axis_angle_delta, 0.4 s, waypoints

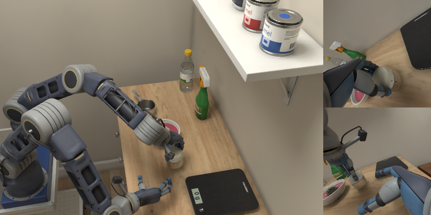R 669 -307 74, 34 88 -33, 93 -36 0, 81, tips 12 -11 103, 20 88 105, 5 90 105, -8 34 55. L 755 -207 79, 0 0 -100, -81 -59 0, 55, tips 13 -8 106, 18 -76 106, 4 -75 105, -10 -73 102. Camera 566 -959 985, 14 73 -66, 98 -19 0

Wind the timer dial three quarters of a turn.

right position: 0.0 0.0 0.0; thumb: 0.0 0.0 0.0; index: 0.0 0.1 -0.1; middle: 0.0 0.0 0.0; ring: 0.0 0.0 0.0
left position: -4.4 0.0 -0.6; rotation: 0.09 0.91 0.41 0.2; gripper: 4.0; thumb: 0.1 -3.0 -0.6; index: -0.1 2.0 -0.1; middle: 0.0 1.0 -0.1; ring: 0.0 0.0 0.0
